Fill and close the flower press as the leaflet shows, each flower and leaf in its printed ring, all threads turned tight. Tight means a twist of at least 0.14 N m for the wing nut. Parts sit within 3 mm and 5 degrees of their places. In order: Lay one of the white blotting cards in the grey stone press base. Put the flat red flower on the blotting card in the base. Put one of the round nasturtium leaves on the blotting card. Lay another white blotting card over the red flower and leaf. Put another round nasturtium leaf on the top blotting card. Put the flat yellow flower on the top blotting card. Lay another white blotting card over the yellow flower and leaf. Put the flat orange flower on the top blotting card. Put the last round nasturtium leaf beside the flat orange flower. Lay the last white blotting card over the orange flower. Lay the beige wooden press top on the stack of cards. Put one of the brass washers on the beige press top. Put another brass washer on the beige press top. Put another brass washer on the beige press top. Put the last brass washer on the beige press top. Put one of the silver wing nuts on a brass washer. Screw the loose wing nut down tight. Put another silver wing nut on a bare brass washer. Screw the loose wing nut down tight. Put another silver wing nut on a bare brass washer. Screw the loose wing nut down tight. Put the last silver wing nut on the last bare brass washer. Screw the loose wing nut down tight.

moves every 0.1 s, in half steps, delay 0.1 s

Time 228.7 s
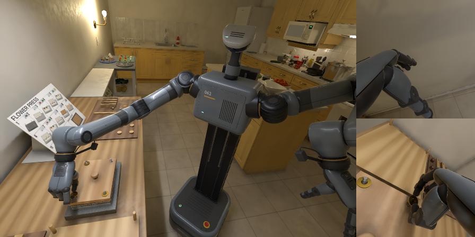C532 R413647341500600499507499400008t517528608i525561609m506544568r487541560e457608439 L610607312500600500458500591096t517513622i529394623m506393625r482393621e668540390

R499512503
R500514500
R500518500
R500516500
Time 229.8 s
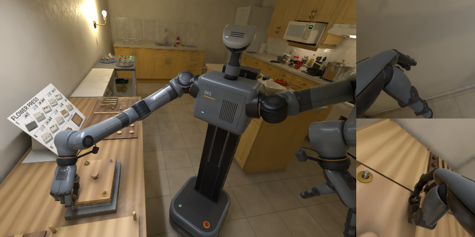C532 R413652341499600500506500400008t517528608i525561609m506544568r487541560e458610439 L610607312500600500458500591096t517513622i529394623m506393625r482393621e668540390

Rt500499500i500501500m500500499
Rt500498500m500500499
Rt500497500i500503500
Rt500493500i501509500m500500503r500499503
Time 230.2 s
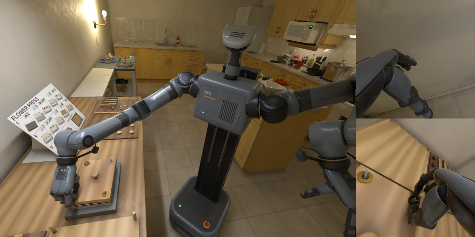C532 R413652341499600500506500400010t517527608i525562609m506544568r487541560e458610439 L610607312500600500458500591096t517513622i529394623m506393625r482393621e668540390

Rt500495500m500500505r500499504
Rt500498500m500500505r500500504
Rm500500504r500500503
Rr500500502
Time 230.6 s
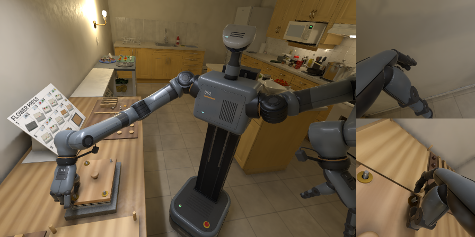C532 R413652341499600500506500400019t517521608i526570609m506544573r487540565e458610439 L610607312500600500458500591096t517513622i529394623m506393625r482393621e668540390

R501494502
R502470504r500500501
R499446513500502500500
R495444545500508500500
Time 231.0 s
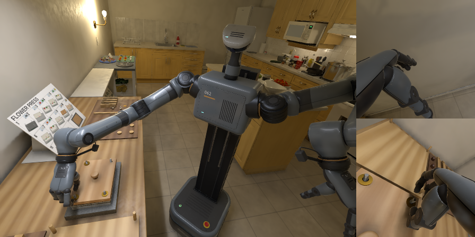C532 R413647341499600499506500400018t517522608i526570609m506544574r487540566e457609440 L610607312500600500458500591096t517513622i529394623m506393625r482393621e668540390

R496458582500514500500
R493480612499518498500
R492500625499520498500
R491510628502522499500
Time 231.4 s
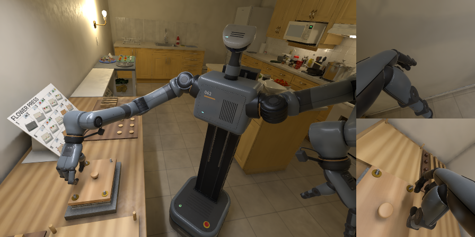C532 R412640360499600499495499400018t517522608i526570609m506544574r487540567e454613456 L610607312500600500458500591096t517513622i529394623m506393625r482393621e668540390

R493510627502522499500
R493510627501522497500
R493510627501522497500
R493510627502520499500
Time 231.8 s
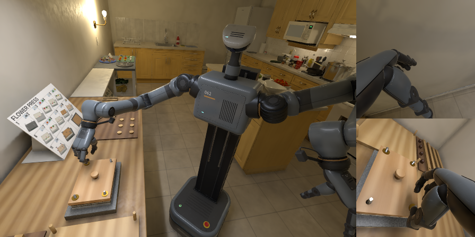C532 R410642387499600499479499402018t517522608i526570609m506544574r487540567e457617482 L610607312500600500458500591096t517513622i529394623m506393625r482393621e668540390

R492510629502520499500
R492510629501522497500
R493510627501522497500e562508580
R493510627502522499500
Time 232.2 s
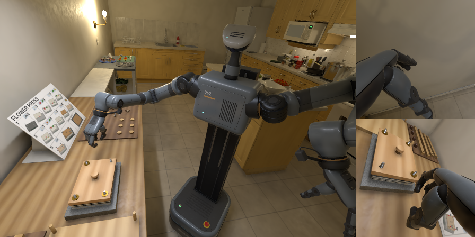C532 R409644414499600499464499407018t517522608i526570609m506544574r487540567e467618504 L610607312500600500458500591096t517513622i529394623m506393625r482393621e668540390

R491510628502522499500
R492510629502522499500
R492510629502524499500
R492510629502524499500
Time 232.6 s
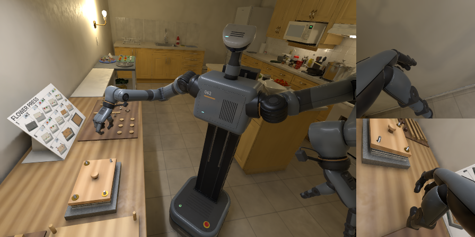C532 R407646440499600499450499414018t517522608i526570609m506544574r487540567e482619518 L610607312500600500458500591096t517513622i529394623m506393625r482393621e668539390

R490510630502522499500
R492510629502522499500
R491510628500522500500
R491510628500522500500
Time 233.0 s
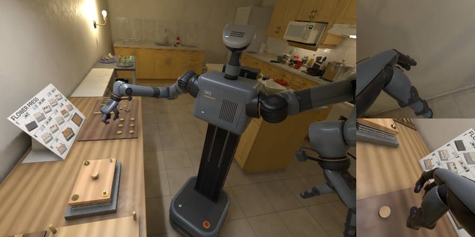C532 R406647468499600499436499423018t517522608i526570609m506544574r487540567e496619527 L610607312500600500458500591096t517513622i529394623m506393625r482393621e668539390

R493510627502522499500
R493510627502522499500
R493508627502522499500
R493508627502522499500
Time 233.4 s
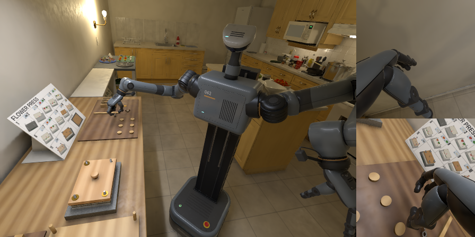C532 R404649495499600499424499435018t517522608i526570609m506544574r487540567e506618531 L610607312500600500458500591096t517513622i529394623m506393625r482393621e668539390

R492508625500522500500
R492510625500522500500
R493510627502522499500
R493508627502522499500
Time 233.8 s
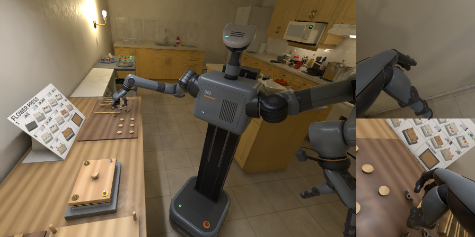C532 R402651522499600499415499448018t517522608i526570609m506544574r487540567e510617533 L610607312500600500458500591096t517513622i529394623m506393625r482393621e668539390

R492508625500522500500
R493508622501522502500
R493510613503520501500
R495524580502514499500
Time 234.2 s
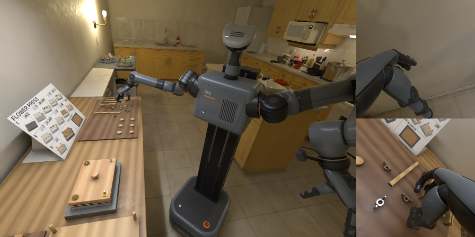C532 R401653549499600499407499462018t517522608i526570609m506544574r487540567e508614535 L610607312500600500458500591096t517513622i529394623m506393625r482393621e668539390

R496536543502508499500
R498526516
R499508503
hold
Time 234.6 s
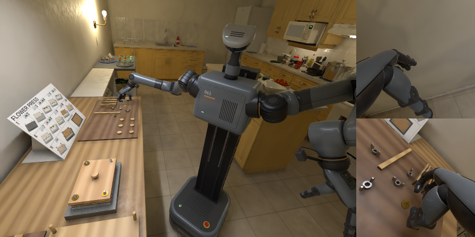C532 R400659558500600499406500467018t517522608i526570609m506544574r487540567e504613534 L610607312500600500458500591096t517513622i529394623m506393625r482393621e668539390

hold
hold
hold
R498520501
R496538502501500502500
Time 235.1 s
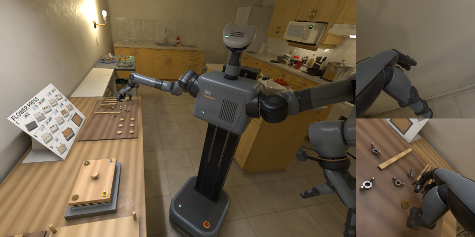C532 R400659557500600500406500467018t517522608i526570609m506544574r487540567e504613534 L610607312500600500458500591096t517513622i529394623m506393625r482393621e668539390

R496542500
R497538499
R500530500
R500520500
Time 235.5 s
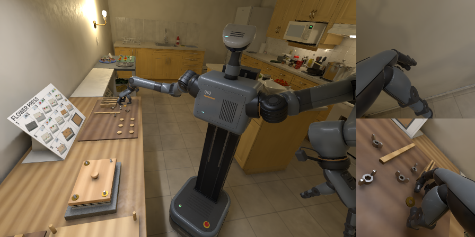C532 R399667557499600500406499467018t517522608i526570609m506544574r487540567e503616532 L610607312500600500458500591096t517513622i529394623m506393625r482393621e668539390

R500508500
hold
hold
Rt500506500i499494500
Rt500511500i499489500
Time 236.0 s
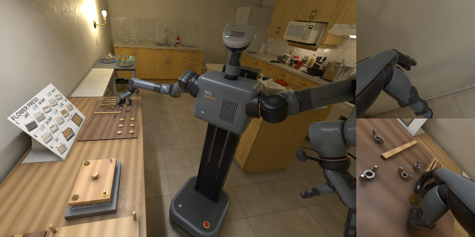C532 R399669557499600500406499467018t517522608i526570609m506544574r487540567e502616532 L610607312500600500458500591096t517513622i529394623m506393625r482393621e668539390

Rt500511500i499489500
Ri500495500
Rt501496499i500499499
R500504500t501498498i500496497m500500498r500500497
